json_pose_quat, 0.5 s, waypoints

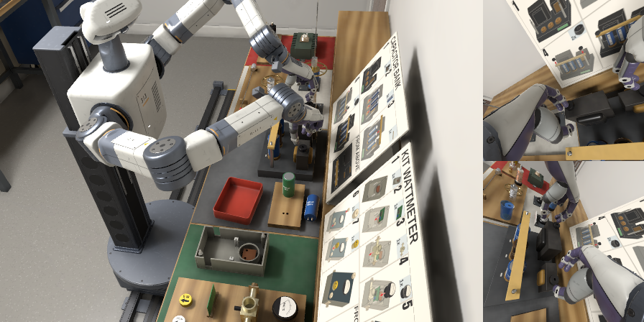R 609 -66 152, 0 1 -100, 49 87 1, 36, tips 15 21 124, 24 71 125, 6 72 126, -10 40 66, -22 39 60. L 588 105 166, 0 -2 -100, -96 -28 0, 35, tips 15 -22 124, 24 -72 125, 6 -72 125, -10 -40 66, -21 -40 59. Base. Camera 673 -1024 986, -18 70 -69, 98 19 -7
{"right": {"position": [0.609, -0.066, 0.152], "rotation": [0.004, -0.254, -0.967, -0.005], "gripper": 0.036, "thumb": [0.015, 0.021, 0.124], "index": [0.024, 0.071, 0.125], "middle": [0.006, 0.072, 0.126], "ring": [-0.010, 0.040, 0.066], "little": [-0.022, 0.039, 0.060]}, "left": {"position": [0.588, 0.105, 0.166], "rotation": [0.007, 0.801, -0.599, 0.006], "gripper": 0.035, "thumb": [0.015, -0.022, 0.124], "index": [0.024, -0.072, 0.125], "middle": [0.006, -0.072, 0.125], "ring": [-0.010, -0.040, 0.066], "little": [-0.021, -0.040, 0.059]}, "base": [0.000, 0.000, 0.000]}

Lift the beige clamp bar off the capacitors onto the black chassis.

{"right": {"position": [0.550, -0.070, 0.161], "rotation": [0.067, -0.577, -0.811, -0.064], "index": [0.024, 0.072, 0.125], "little": [-0.021, 0.039, 0.060]}, "left": {"position": [0.524, 0.108, 0.147], "rotation": [0.019, 0.708, -0.706, 0.018], "middle": [0.006, -0.072, 0.124], "little": [-0.022, -0.040, 0.059]}}
